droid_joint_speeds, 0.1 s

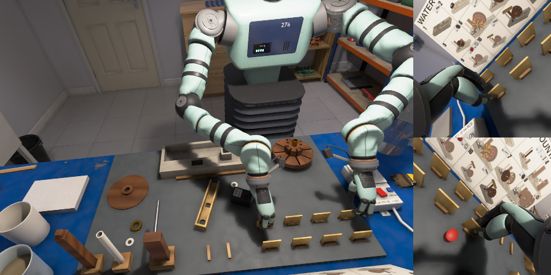R joints 52 30 -45 74 46 -75 69, 620 -144 47, 0 0 -100, 100 0 0, 0, tips 13 34 104, 17 46 105, 3 46 105. L joints 79 37 -89 76 61 -61 94, 619 106 67, 0 0 -100, -100 0 0, 16, tips 13 -25 105, 18 -53 105, 4 -54 105. Torso joints 253. Base. Camera 934 -286 650, -75 1 -66, 7 99 -7

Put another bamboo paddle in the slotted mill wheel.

[0.00, -0.01, 0.01, -0.02, -0.01, -0.03, 0.04, 1.00, 0.000, 0.000, 0.000, 0.000, 0.000, 0.000, 0.000, 0.000, 0.000, 0.00, 0.00, 0.00, 0.00, 0.00, 0.00, 0.00, 0.80, 0.000, 0.000, 0.000, 0.000, 0.000, 0.000, 0.000, 0.000, 0.000, 0.000, 0.000, 0.000, 0.00]
